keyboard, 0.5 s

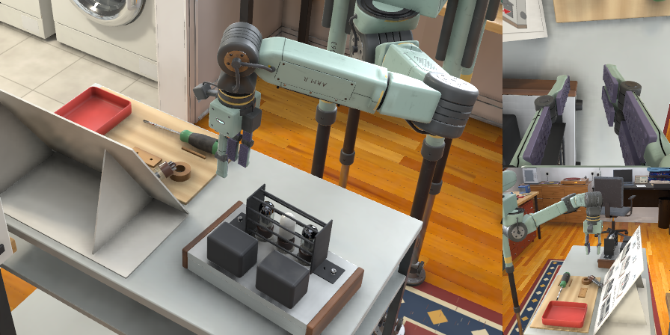R 3 921 1090, -4 100 3, 58 0 82, 38. Base. Camera 1037, 3 65 76, 100 -4 0

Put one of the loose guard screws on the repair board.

> d16 f14 s79 k1 e2 l2
